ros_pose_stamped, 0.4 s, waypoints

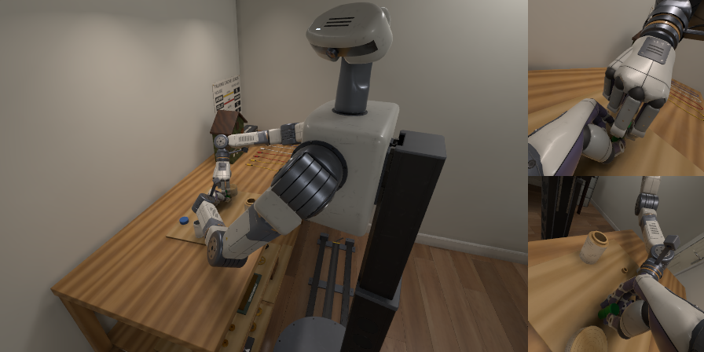R 575 -161 65, 0 -1 -100, -49 87 -1, 13, tips 15 34 123, 24 62 125, 5 62 124, -10 40 59, -21 40 54. L 576 -155 29, -28 -77 -57, -94 34 0, 7, tips 15 -31 124, 16 -62 125, 7 -45 63, -10 -43 56, -22 -42 51. Base. Camera -70 616 711, 43 -75 -50, -87 -49 -1
right_pose: {position: {x: 0.5754, y: -0.1613, z: 0.0654}, orientation: {x: 0.255, y: -0.967, z: 0.005, w: 0.002}}
right_gripper: {position: 0.0129}
right_thumb: {thumb_x: 0.0154, thumb_y: 0.0343, thumb_z: 0.1232}
right_index: {index_x: 0.0240, index_y: 0.0624, index_z: 0.1248}
right_middle: {middle_x: 0.0051, middle_y: 0.0620, middle_z: 0.1242}
right_ring: {ring_x: -0.0098, ring_y: 0.0399, ring_z: 0.0591}
right_little: {little_x: -0.0215, little_y: 0.0399, little_z: 0.0538}
left_pose: {position: {x: 0.5757, y: -0.1548, z: 0.0295}, orientation: {x: 0.508, y: -0.727, z: 0.266, w: 0.378}}
left_gripper: {position: 0.0068}
left_thumb: {thumb_x: 0.0148, thumb_y: -0.0313, thumb_z: 0.1238}
left_index: {index_x: 0.0156, index_y: -0.0618, index_z: 0.1251}
left_middle: {middle_x: 0.0069, middle_y: -0.0445, middle_z: 0.0633}
left_ring: {ring_x: -0.0103, ring_y: -0.0431, ring_z: 0.0564}
left_little: {little_x: -0.0220, little_y: -0.0419, little_z: 0.0512}
base: {forward: 0.0000, left: 0.0000, turn_left: 0.000}

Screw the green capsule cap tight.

right_pose: {position: {x: 0.5739, y: -0.1623, z: 0.0633}, orientation: {x: -0.170, y: -0.985, z: 0.002, w: -0.001}}
right_gripper: {position: 0.0005}
right_thumb: {thumb_x: 0.0183, thumb_y: 0.0598, thumb_z: 0.1120}
right_index: {index_x: 0.0215, index_y: 0.0480, index_z: 0.1199}
right_middle: {middle_x: 0.0051, middle_y: 0.0487, middle_z: 0.1184}
right_ring: {ring_x: -0.0098, ring_y: 0.0409, ring_z: 0.0567}
right_little: {little_x: -0.0217, little_y: 0.0417, little_z: 0.0505}
left_pose: {position: {x: 0.5756, y: -0.1553, z: 0.0292}, orientation: {x: 0.508, y: -0.727, z: 0.266, w: 0.378}}
left_gripper: {position: 0.0000}
left_thumb: {thumb_x: 0.0166, thumb_y: -0.0379, thumb_z: 0.1216}
left_index: {index_x: 0.0165, index_y: -0.0550, index_z: 0.1232}
left_middle: {middle_x: 0.0068, middle_y: -0.0446, middle_z: 0.0633}
left_ring: {ring_x: -0.0106, ring_y: -0.0426, ring_z: 0.0559}
left_little: {little_x: -0.0216, little_y: -0.0420, little_z: 0.0513}
base: {forward: -0.0001, left: 0.0001, turn_left: 0.000}
